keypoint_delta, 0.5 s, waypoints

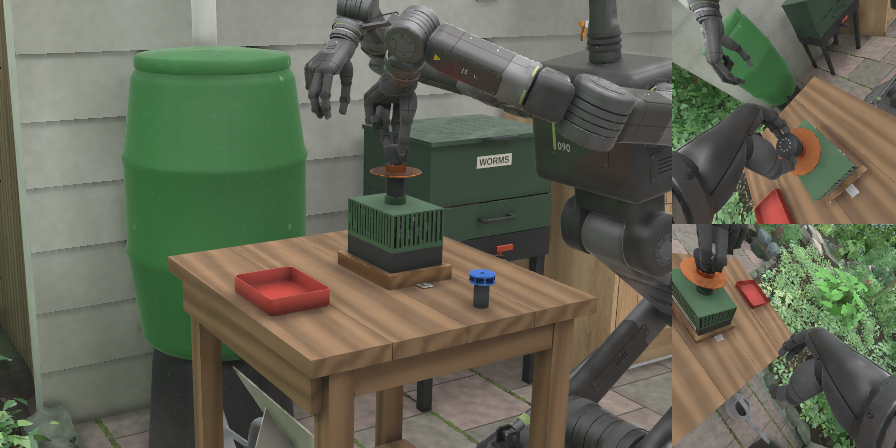R -3 265 1856, 0 100 0, -58 0 -82, 48, tips 15 16 125, 24 78 126, 6 78 125, -10 40 66, -22 39 59. L 108 290 1607, 0 100 0, 27 0 -96, 36, tips 15 -23 124, 24 -73 125, 6 -74 125, -10 -40 60, -21 -40 54. Base. Camera 519, 0 26 97, 100 -1 0

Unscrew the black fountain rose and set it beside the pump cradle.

R500500499500500501500500501t500499500i500500500m500500500r500500500l500500500 L500499500523501539476501462t502482496i499509499m500509498r500499496l500500497 B500500500
